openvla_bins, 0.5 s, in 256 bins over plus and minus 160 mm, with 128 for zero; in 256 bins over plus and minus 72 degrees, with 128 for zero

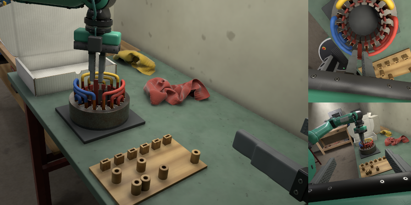R 142 37 332, -51 -40 76, 84 -7 53, 110. L -153 -69 796, -11 91 39, 99 11 2, 11. Camera 496, 9 -87 -48

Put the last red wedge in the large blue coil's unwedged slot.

128 128 128 128 128 128 255 127 133 131 128 128 128 0
